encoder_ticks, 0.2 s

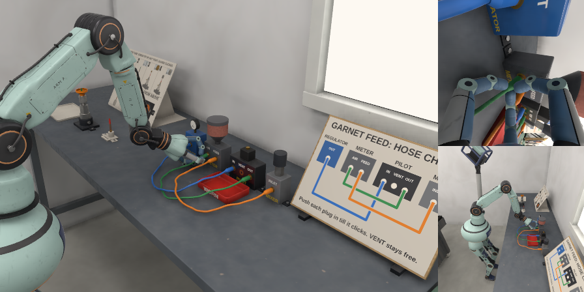R joints -17 44 115 38 -47 16, 601 83 885, 82 -20 -54, 35 -57 74, 9, tips 0 -14 134, 12 7 128, -9 4 132. Torso joints 291. Base. Camera -89 -1036 1533, 51 75 -42, 83 -56 0
1852,2551,3355,2479,1518,2232,9,0,-14,134,12,7,128,-9,4,132,291,0,0,2048

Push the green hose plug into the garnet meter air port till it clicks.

1852,2557,3347,2480,1521,2229,0,0,1,123,1,1,122,8,-5,118,291,0,0,2048
